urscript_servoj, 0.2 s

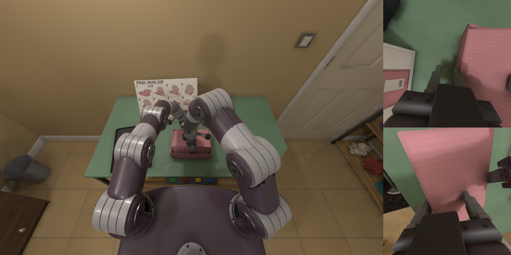R joints -30 39 28 90 -25 19 -35, 434 -7 856, 14 -8 -99, 99 -3 14, 77. L joints -9 69 23 42 41 44 -110, 588 -1 812, 6 -47 -88, -100 -1 -6, 30. Torso joints 738. Base. Head 0 54. Camera 15 0 1604, 58 0 -81, 0 -100 0
servoj([-0.5273, 0.6785, 0.4956, 1.5766, -0.4350, 0.3332, -0.6029]) # right
rq_move(46) # right
servoj([-0.1639, 1.2065, 0.4080, 0.7404, 0.7115, 0.7717, -1.9244]) # left
rq_move(173) # left
set_torso([0.738])
set_base([0.000, 0.000, 0.0000])
set_head([-0.0003, 0.9501])

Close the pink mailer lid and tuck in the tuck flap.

servoj([-0.5173, 0.7234, 0.4624, 1.5636, -0.3481, 0.3557, -0.6972]) # right
rq_move(3) # right
servoj([-0.1642, 1.2080, 0.4098, 0.7398, 0.7143, 0.7689, -1.9272]) # left
